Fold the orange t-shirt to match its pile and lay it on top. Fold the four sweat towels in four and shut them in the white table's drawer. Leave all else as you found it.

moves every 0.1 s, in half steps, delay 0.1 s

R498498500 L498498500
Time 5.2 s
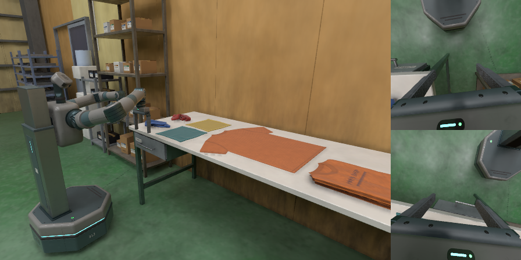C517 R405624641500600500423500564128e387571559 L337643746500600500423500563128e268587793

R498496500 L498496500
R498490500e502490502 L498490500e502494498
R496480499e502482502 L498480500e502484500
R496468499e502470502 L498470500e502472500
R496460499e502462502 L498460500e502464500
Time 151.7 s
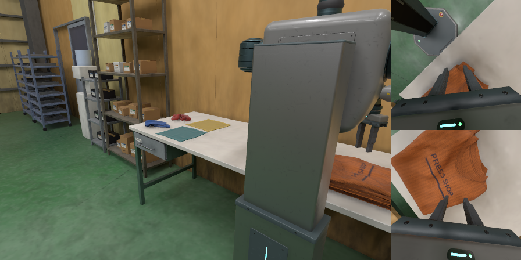C517 R695605499500600500485500599046e731531423 L628607481501600500485500599046e613510557

R472494421499544501500 L484490533501544501500
R469496424497544500500e507524450 L485494533500544500500e477456517
R469498427499544499500 L487494533500544500500
R466498427499544499500 L487496533500544500500
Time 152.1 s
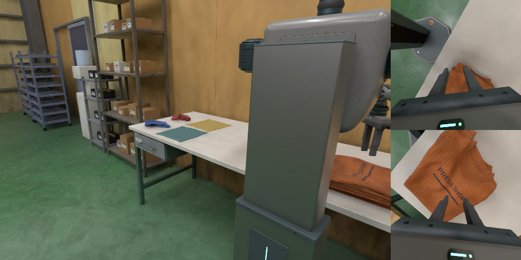C517 R691604486500600500512500599046e733534413 L625605486501600500511500599046e609503560

R465498425500544500500 L487496533501544501500
R462498425499546501500 L489496534501544501500e465486518
R460498424499546501500 L490496533500544500500e455492526
R457498424497546500500 L492496534500544500500e455496523
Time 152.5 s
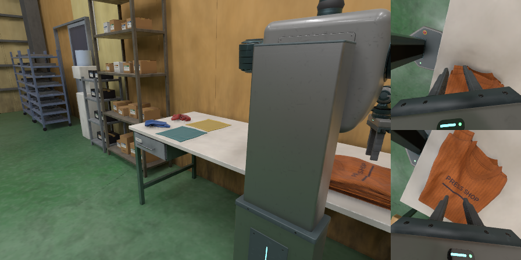C517 R684604471499600500541501591046e734539403 L623605493500600500540500592046e602497564

R453498425499544499500 L493496533500544500500e455498523
R450498425500544500500 L494498534500546500500e456496521
R452498427500542500500 L494498531500544500500e459496518
R456498436500536500500 L496498527500538500500e460504517
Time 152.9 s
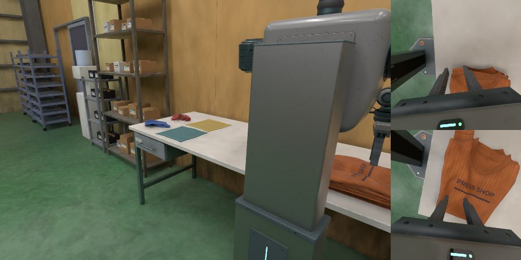C517 R677604459500600500563500578046e733542396 L623604499500600500563500578046e595496567

R465500451497528500500 L496498518501528499500e466514514
R479498473 L497498511e476512510
R490498487499508501500 Le489512506
R496500496 L499500501500502500500
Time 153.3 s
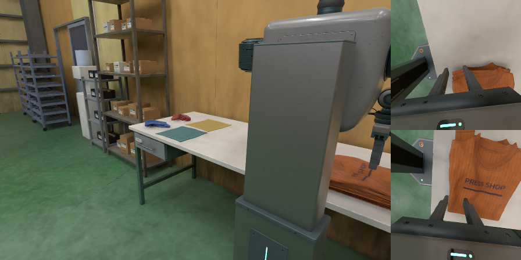C517 R672604453500600499572501569046e732545394 L622605501501600500572499570046e591498569

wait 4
L499498499
hold
L497496497
hold
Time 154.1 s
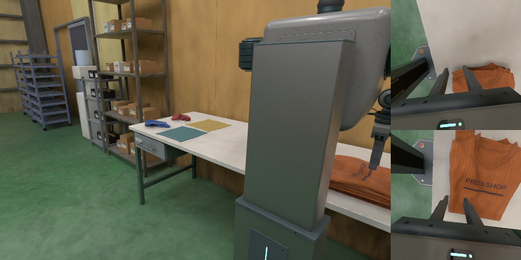C517 R672604453499600499572501569046e732545393 L622604502501600500572500569046e590498569

hold
L499498499
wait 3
B500503500
B500508500
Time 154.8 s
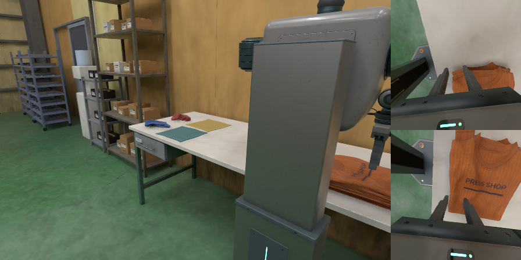C517 R672604453499600499572501569046e732545393 L622604501501600500572500569046e590498569

B501514500
B501518500
B501523499
B501528499
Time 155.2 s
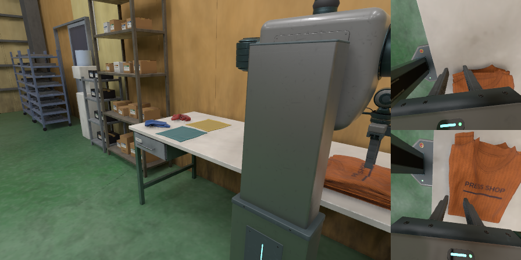C517 R669604456499600500572501569046e729545397 L619604505500600500572500569046e587498573

B502532499
B502536500
B502540500
B502544500
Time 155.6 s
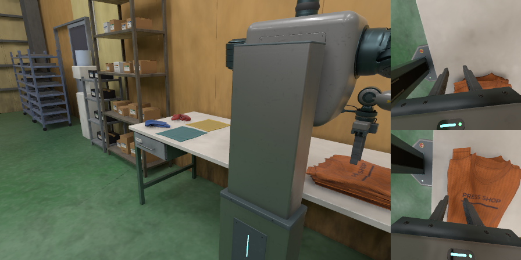C517 R659604467499600500573501569046e717545410 L609604516500600500572500569046e576498586

B503548499
B503552499
B503556499
B503559499
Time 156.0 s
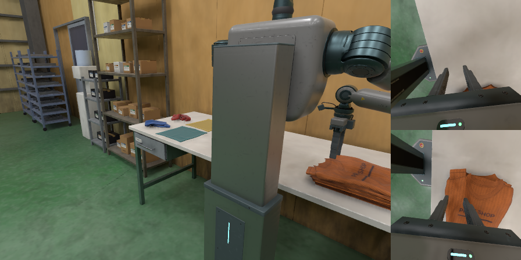C517 R647604480499600499573501569046e707545421 L598604529500600500572500569046e566498598

B503562499
B503565499
B504568499
B504570499
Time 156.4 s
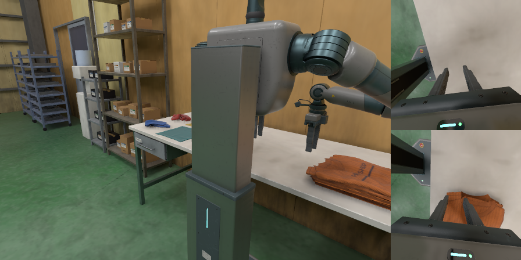C517 R628604502499600499573501568046e684545446 L578604551500600500572500569046e544498623

B504571499
B504573499
B504575499
B504576499
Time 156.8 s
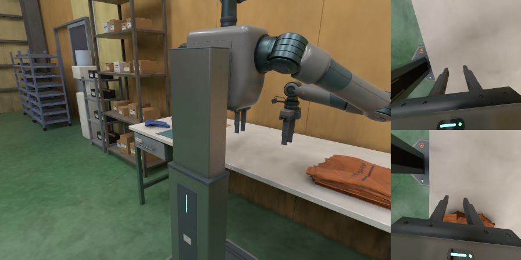C517 R610604522499600499573501568046e669545462 L561604571500600500573500569046e529498640

B504577499
B504577499
B504577499
B504577499
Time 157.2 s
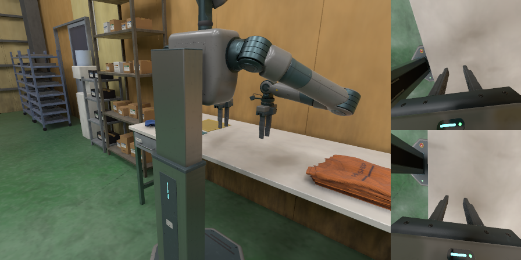C517 R589604546499600499573501568046e648545486 L539604596501600500573500568046e508498664

B504577499
B504576499
B504575499
R499498499 B504574499
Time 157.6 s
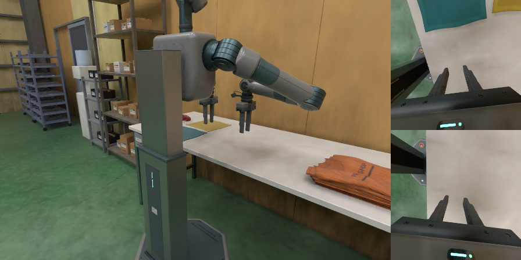C517 R567604571499600499574501568046e626545511 L518604620501600500573500568046e487498689

B504572499
B503570499
B503568499
B503566499
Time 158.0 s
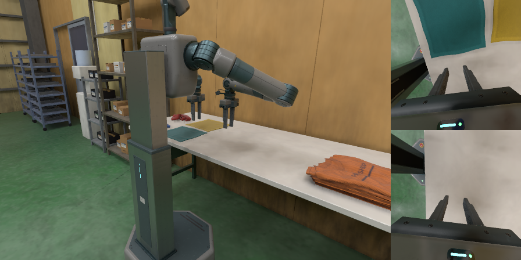C517 R547604594499600499574501568046e606545533 L498604643501600500573500568046e467498712

B504563499
B503560499
B503556499
B503553499
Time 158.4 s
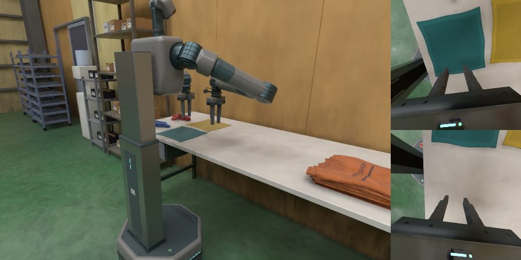C517 R530604614499600499574501567046e588545553 L481604664501600500574500568046e450498732

B503549500
B502546500
B502541499
B502537499
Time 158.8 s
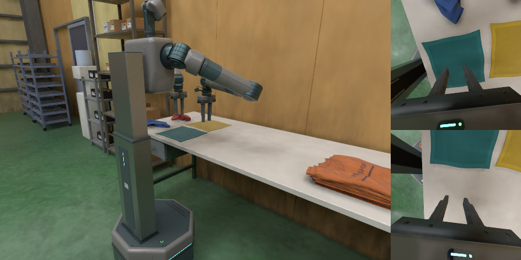C517 R516604630499600499574501567046e574545569 L467604680501600500574500568046e437498748

B502533500
B501529500
B501524499
B501519499
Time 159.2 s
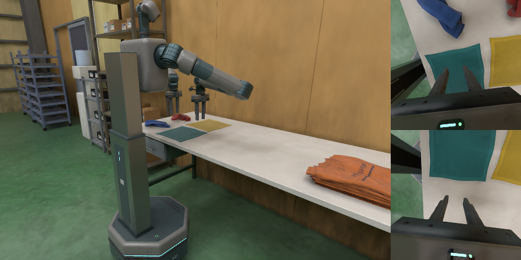C517 R506604641499600499574501567046e565545580 L458604691501600500574500568046e427498759

B501514500
B501509500
B500504500
hold
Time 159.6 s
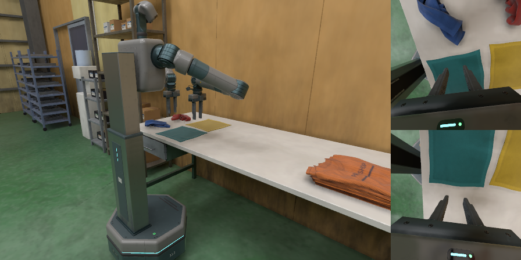C517 R502604646499600499574501567046e560545585 L453604696501600500574500567046e423498764

hold
hold
hold
hold
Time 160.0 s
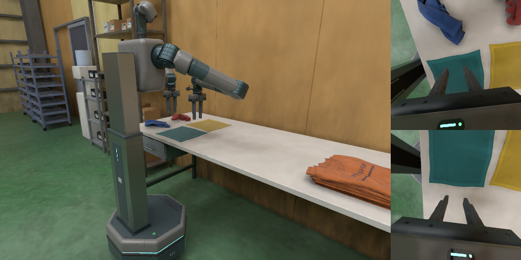C517 R502604645499600499574501567046e560545585 L454604695501600500574500567046e423498764

R490514507500498500500 L496514499500498500500
R482530513500496500500 L494530495500496500500
R475550521501492499500 L493550493500494500500
R472560523501492499500 L493560493500492500500
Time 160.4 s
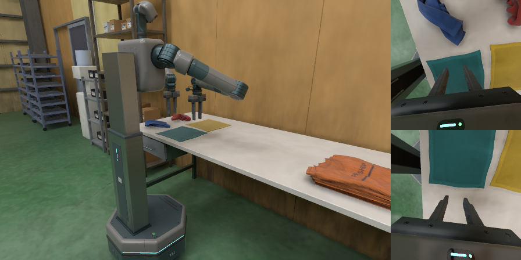C517 R501606646499600499574501568046e560546586 L453606695500600500573500568046e424500764

R471568525501492499500 L493568493500492500500e484584499
R474572522501494499500 L491572495500494500503e477590498
R478574518501494499500 L491576495500494500500
R483576512 L494576495
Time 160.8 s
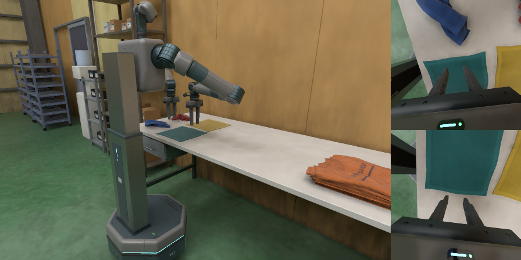C517 R497617651500600499570501571046e555554590 L452617694500600500570500571049e422513764

R489578506 L496578496
R494576503500498500500 L498576496e483570489
R497568500 L500568497e474572489
R499556501 L499556499e474560492
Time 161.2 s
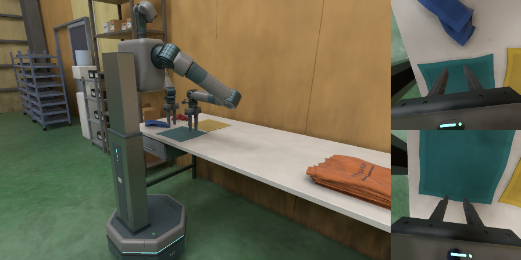C517 R495631652500600499569500572046e551560590 L452631694500600500569500572049e420525762

R497534500 L497534500
R499516499
hold
hold
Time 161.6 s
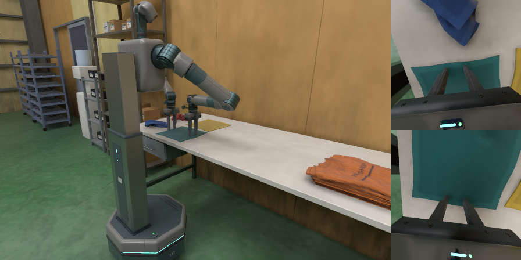C517 R495638653500600499569501573046e549563589 L452638694500600500569500572049e417533761

R499498499
hold
R499500499 L499502499
R499506499 L499508499
R499510499 L499510499
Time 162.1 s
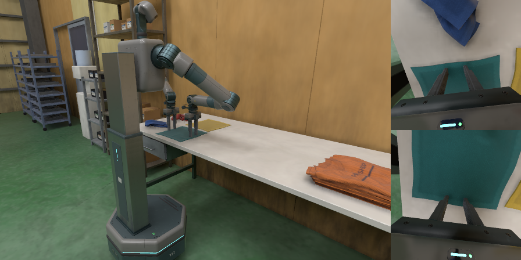C517 R495638653500600499569500573046e549563589 L452638694500600500569500572049e417533761

R499510499 L499510499
R499508499 L499504499500500500497
R499506499 L499502499500500500496
hold
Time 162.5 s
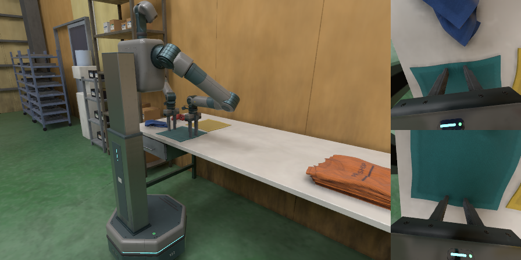C517 R495640652500600500569500573046e549563589 L452640694500600500569500572046e417534760

L500502500500500500503
R499504499
R499502499
R499502499500500500494 L499502499500500500492
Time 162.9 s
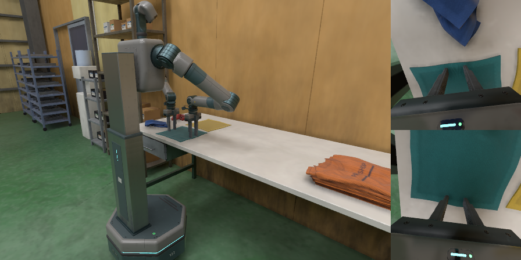C517 R495640652500600500569500573046e549563589 L452640694500600500569500572048e417534760

hold
hold
hold
R499504499500500500494 L499502499500500500496
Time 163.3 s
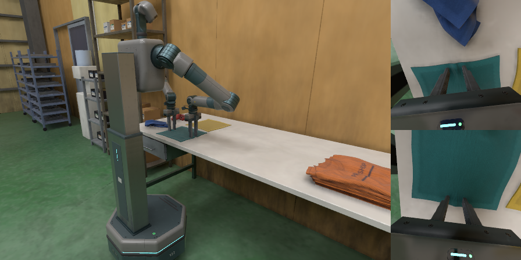C517 R495640653500600500569500573041e549563589 L452640694500600500569500572040e417534760

hold
R499502499
L499504499
R499502499500500500495 L499504499500500500493
L499502499
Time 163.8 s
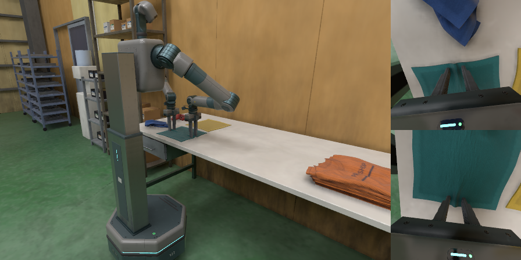C517 R495640653500600500569500573030e549563589 L452640694500600500569500572030e417534760

R499504499
hold
R499502499500500500493 L499504499500500500494
hold
L499502499
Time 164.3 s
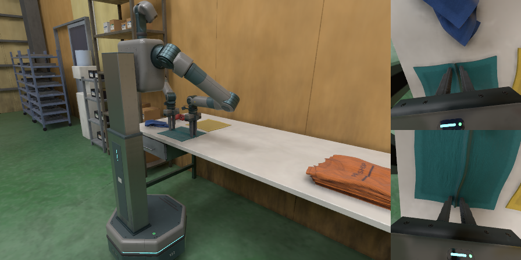C517 R495640653500600500569500573024e549563589 L452640694500600500569500572024e417534760

R499504499
R499504499500500500495 L499502499500500500495
hold
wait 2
R500502497500500500494 L497504500500500500493
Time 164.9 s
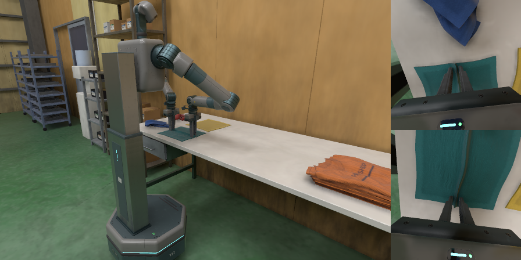C517 R495640653500600500568500573019e549563589 L452640694500600500569500572020e417534760

hold
L497502500
hold
R500504497500502500495 L497502500500500500495
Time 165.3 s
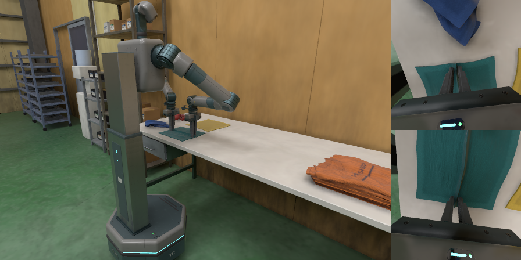C517 R495640653500600500568500573014e549563588 L452640694500600500569500572013e417534760

L499504499
hold
hold
R499504499499500499495 L499502499
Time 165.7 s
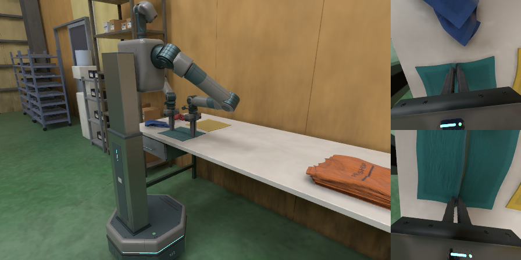C517 R495640653500600500569500572009e549563588 L452640694500600500569500573008e417534760

R499504499499500499495
hold
R500502497500500500500
hold
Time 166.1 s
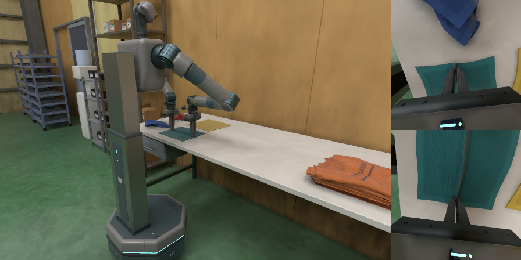C517 R495640653500600500569500573005e549563589 L452640694500600500569500573008e417534760

R500504497
hold
hold
hold
hold
L499504499
hold
hold
L499502499
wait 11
L499504499
hold
L499502499
hold
hold
hold
hold
L499504499
hold
L499502499
hold
hold
hold
hold
L499504499
hold
L499502499
hold
hold
hold
hold
L499504499
hold
L499502499
hold
hold
hold
R499496499 L499498499
R500490497 L499490499
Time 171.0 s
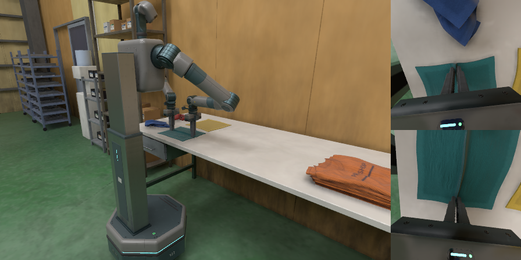C517 R495640653500600500569500573005e549563588 L452640694500600500569500572008e417534760

R498480496 L499480499
R498470496499500501500 L496470499499500499495
R496456496497500503500 L496456499496500502500
R496444496493502507500 L494446497495500506500
